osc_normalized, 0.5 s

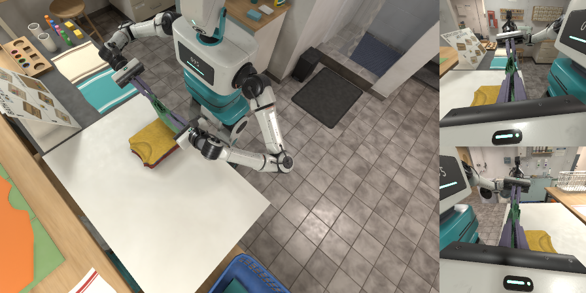R 338 -61 237, -5 95 -31, 98 0 -17, 7. L 340 58 238, -6 -95 -31, -98 0 17, 8. Base. Camera 590 511 980, -35 -26 -90, -70 71 7

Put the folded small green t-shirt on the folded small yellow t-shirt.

[0.184, 0.000, -0.105, -0.003, 0.225, -0.003, 0.92, 0.183, 0.001, -0.108, -0.001, 0.223, 0.003, 0.89, 0.000, 0.000, 0.000]
